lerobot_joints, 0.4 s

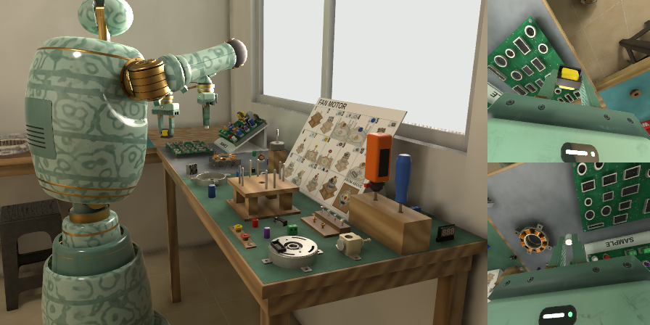R joints 117 13 -107 88 -102 93 -106, 515 -25 147, 0 0 -100, 50 86 0, 13. L joints 75 39 -61 112 125 -137 132, 474 181 95, -1 1 -100, -27 96 1, 41. Torso joints 239. Base. Camera -627 -1227 389, 73 64 -24, 66 -75 -1
{"right_j1.pos": 117.4, "right_j2.pos": 12.8, "right_j3.pos": -106.7, "right_j4.pos": 87.9, "right_j5.pos": -102.0, "right_j6.pos": 92.9, "right_j7.pos": -106.5, "right_grip.pos": 12, "left_j1.pos": 74.6, "left_j2.pos": 39.2, "left_j3.pos": -61.4, "left_j4.pos": 111.8, "left_j5.pos": 125.1, "left_j6.pos": -136.9, "left_j7.pos": 132.2, "left_grip.pos": 37, "t1.pos": 238.7, "forward.pos": 0.0, "left.pos": 0.0, "turn_left.pos": 0.0}

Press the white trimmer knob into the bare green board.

{"right_j1.pos": 114.0, "right_j2.pos": 8.8, "right_j3.pos": -106.3, "right_j4.pos": 93.2, "right_j5.pos": -105.0, "right_j6.pos": 89.5, "right_j7.pos": -95.0, "right_grip.pos": 0, "left_j1.pos": 73.8, "left_j2.pos": 30.3, "left_j3.pos": -55.1, "left_j4.pos": 93.7, "left_j5.pos": 120.3, "left_j6.pos": -141.5, "left_j7.pos": 103.7, "left_grip.pos": 28, "t1.pos": 238.7, "forward.pos": 0.0, "left.pos": 0.0, "turn_left.pos": 0.0}
